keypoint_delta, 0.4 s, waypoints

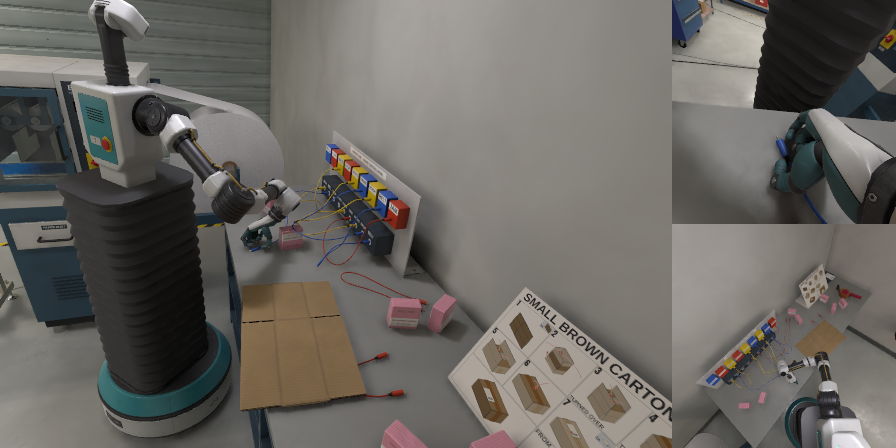R -227 758 1171, -2 95 -30, -100 0 7, 20, tips 16 22 107, 17 71 108, 7 43 74, -10 40 66, -21 39 60. Base. Camera 764, 4 47 88, 100 -9 0

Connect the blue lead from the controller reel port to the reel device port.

R496512500504500500496500500t500500500i500500500m500501500r500500499l500500500 B500500500
